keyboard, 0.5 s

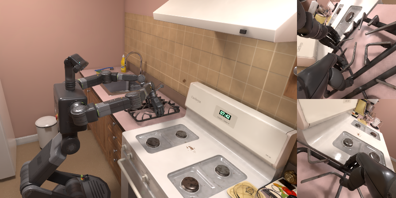R 134 780 1450, 16 97 18, 50 8 -86, 36, tips 15 18 124, 21 69 126, 4 69 126, -12 69 122, -28 64 109. L 46 782 1594, 15 97 18, -49 -9 87, 36, tips 16 -20 125, 21 -70 126, 4 -71 126, -13 -71 122, -27 -65 109. Base. Camera 1756, 2 42 91, 100 -5 0

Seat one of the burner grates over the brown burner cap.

R> a32 r3 s14 x15 L> a32 r2 s14 x15 thumb -1 0 -1 ring 1 1 0
